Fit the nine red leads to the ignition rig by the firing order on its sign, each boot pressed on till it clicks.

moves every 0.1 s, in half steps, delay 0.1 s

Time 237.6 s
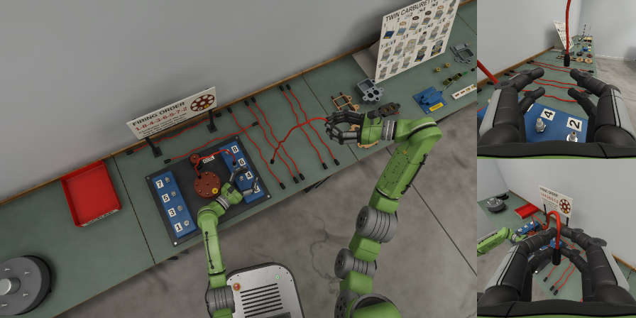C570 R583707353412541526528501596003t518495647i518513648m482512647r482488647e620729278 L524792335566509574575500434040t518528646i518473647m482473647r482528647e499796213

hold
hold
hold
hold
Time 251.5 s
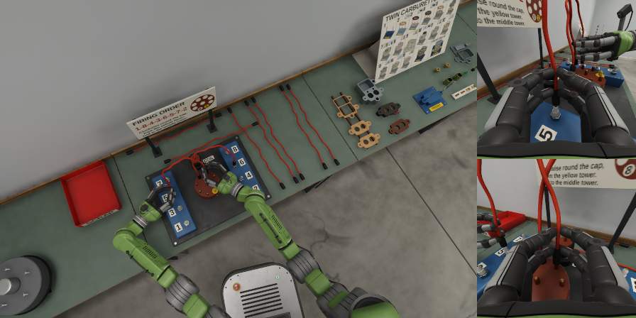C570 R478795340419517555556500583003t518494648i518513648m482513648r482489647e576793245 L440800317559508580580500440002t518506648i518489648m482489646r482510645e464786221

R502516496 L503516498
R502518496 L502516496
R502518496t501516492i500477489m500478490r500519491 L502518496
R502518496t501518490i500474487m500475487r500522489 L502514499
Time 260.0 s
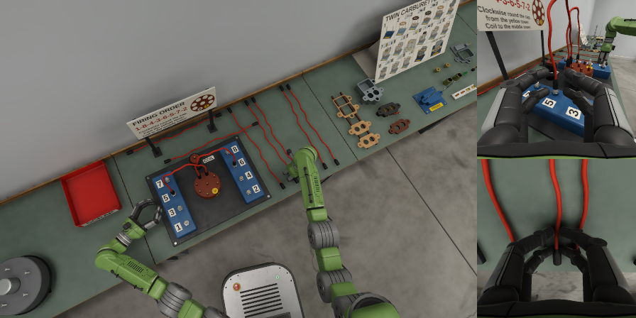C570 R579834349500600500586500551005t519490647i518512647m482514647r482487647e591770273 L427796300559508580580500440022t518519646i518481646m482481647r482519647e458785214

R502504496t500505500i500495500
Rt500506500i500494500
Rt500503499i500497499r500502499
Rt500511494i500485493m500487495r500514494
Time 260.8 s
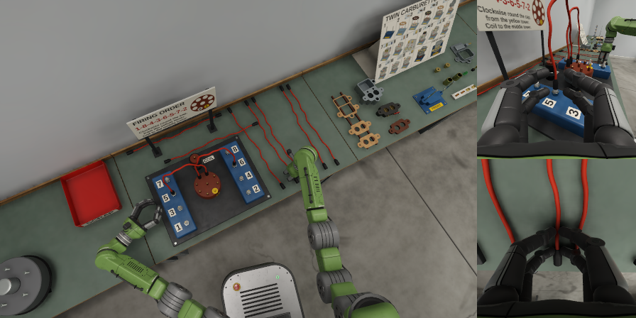C570 R579834349500600500586500551002t518493647i518511647m482513646r482490646e591770272 L427796300559508580580500440022t518519646i518481646m482481647r482519647e458785214

hold
R502480496501498502500
R503450498502498503500
R506424501508496509500t500521489i500470484m500474487r500525487
R507416500512490514500t500515493i500479490m500483493r500516493
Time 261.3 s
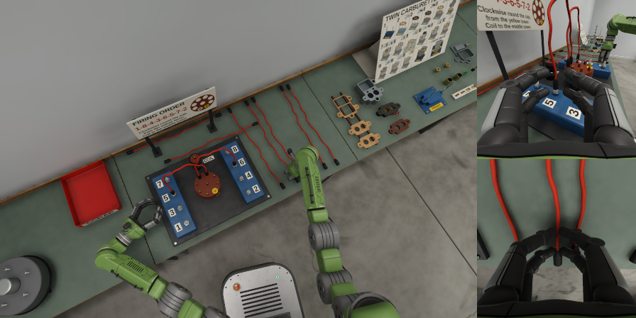C570 R579829349499600501586501551002t518493647i518511647m482513646r482490646e591769271 L427796300559509580580500440022t518519646i518481646m482481647r482519647e458785214

R511408502515486519500
R513404505517484522500t500517492i500476488m500479491r500520491 Lt500502500i500499500m500499500r500501500
R513406505520484525500t500519490i500472485m500476488r500523488e526498492 L531496510t500507500i500493500m500493500r500507500e498498501
R513404508522484526500t500522488i500469483m500473486r500526486 L573496525500502500500t500509500i500491500m500491500r500509500
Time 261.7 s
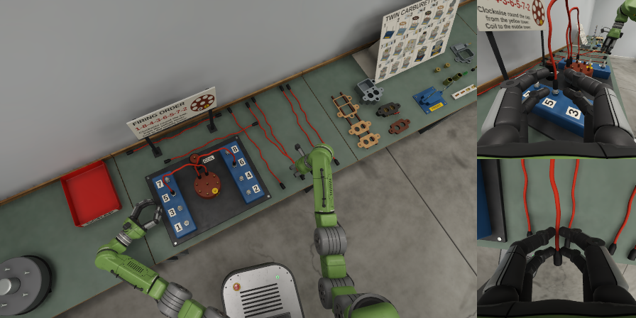C570 R580810350485598512580505560003t518492647i518511647m482513646r482490646e596764267 L427796300560508580580500440022t518519646i518481646m482481647r482519647e458785214

R514406507522482526500t500524487i500467481m500470484r500529484 L597494533
R516404506521482524500t500525486i500465479m500468483r500530482 L603492534501502502500r500504500
R514404507521482524500r500530482 L600492533
R512404507522482526500 L597494533500502500500
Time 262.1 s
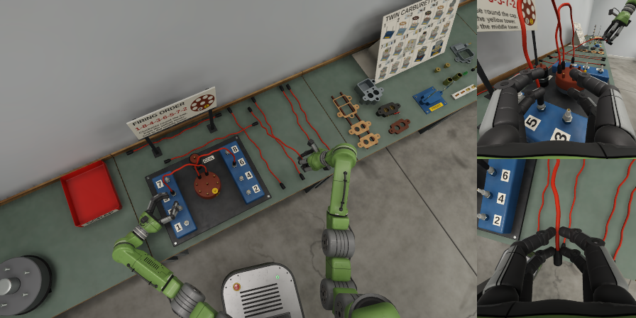C570 R582789352465590525570508571002t518493647i518511647m482513646r482491646e602762265 L446795307560509579579501439039t518528646i518473646m482473647r482528647e471789213

R512406507522482526500m500469482 L597494533501504497500
R512404507522482526500e531476513 L597494533502504499500
R512406507522482526500e530478516 L597494533
R512404507522484526500e531472517 L597494533500502500500
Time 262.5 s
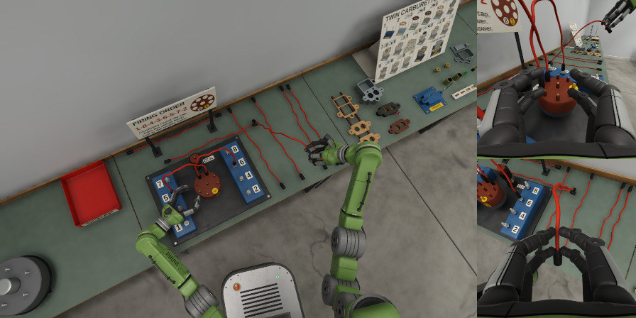C570 R584767354444576533558507581002t518493647i518511647m482512646r482490646e608756266 L467794314562509578578500438040t518528646i518472646m482472647r482528647e483792211

R512404507521484527500 L597494533500504500500
R508406504520482525500 L596496531
R504404502517484522500 L595496532502502499500
R502400499515484519500 L595494532502502499500
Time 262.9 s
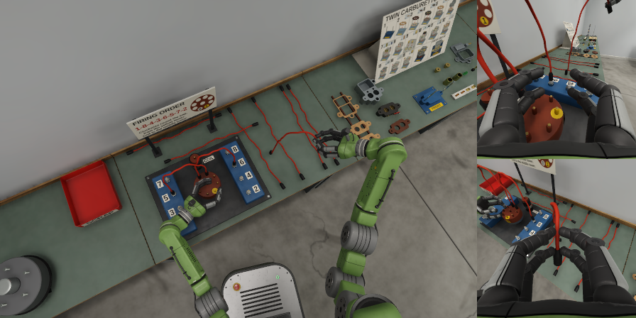C570 R586746356427558535546504589002t518493647i518511647m482513646r482490646e615748270 L490793322563509577577500436040t518528646i518472646m482472647r482528647e492793209

R495396493511484517500 L595494532500502500500
R492396488507486514500 L595494532500502500500
R490402485505488511500 L585494529
R491414487503490508500e506452520 L572494524500502500500
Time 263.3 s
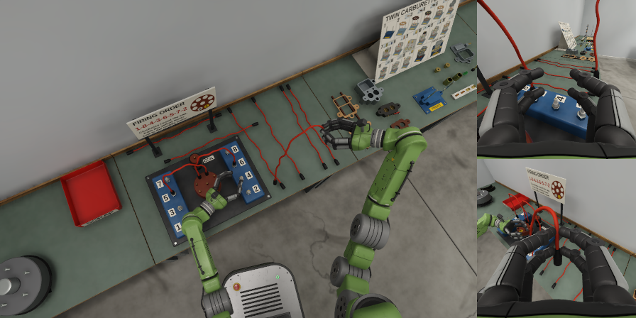C570 R585723356416545531535501594002t518493647i518511647m482513646r482491646e619735274 L511792330565509576576501435040t518528646i518472646m482472647r482528647e497794210

R490434490503492505500 L553496517
R493458493502494503500e503482515 L534498511
R495478493 L518500505
R498488497501500502500 L506498501
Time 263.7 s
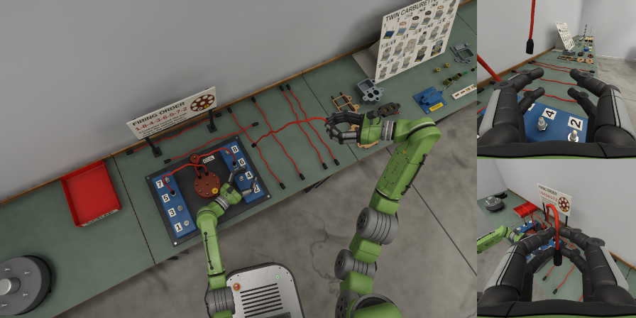C570 R584708354413541526528501596002t518493647i518511647m482512646r482490646e620727277 L524792335565509575575501434040t518528646i518472646m482472647r482528647e499793212

hold
hold
hold
hold
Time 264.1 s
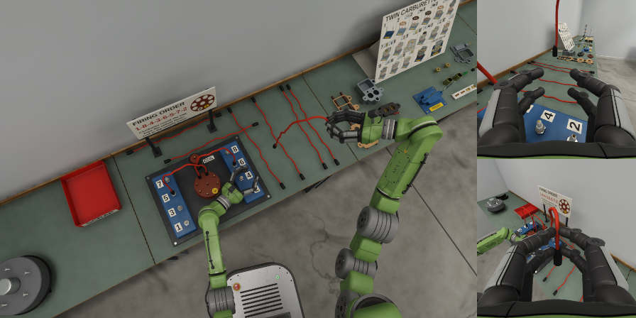C570 R584707354412541526528500596002t518493647i518511647m482513646r482490646e620727278 L525792335565509575575501434040t518528646i518472646m482472647r482528647e499793212

hold
R495498493 L498500497
R494500495 L495500496
hold
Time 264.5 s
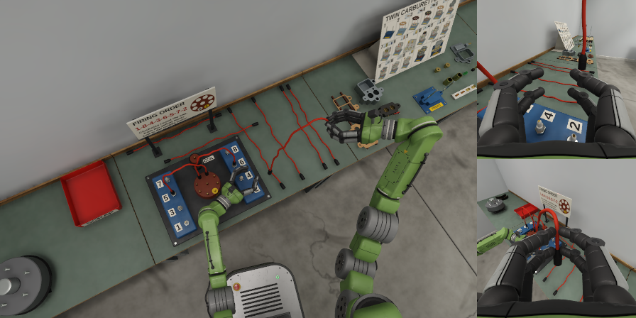C570 R584707354412541526528500596002t518493647i518511647m482513646r482490646e620727278 L524792335565509575575501434040t518528646i518472646m482472647r482528647e499793212

R498498497
hold
hold
hold
